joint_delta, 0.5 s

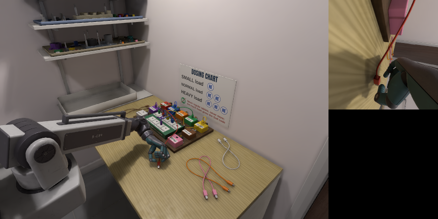R joints -11 67 22 -58 -91 51, 467 -94 23, -59 -55 -59, 69 -73 -1, 7, tips 17 29 104, 18 66 105, 6 36 87, -8 31 78, -18 33 70. Torso joints 702. Base. Camera 45 -591 693, 60 63 -49, 72 -70 -3

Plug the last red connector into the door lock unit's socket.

R501481506503513518501t500499500i500500500m500500500r500500500l500500501 B500500500
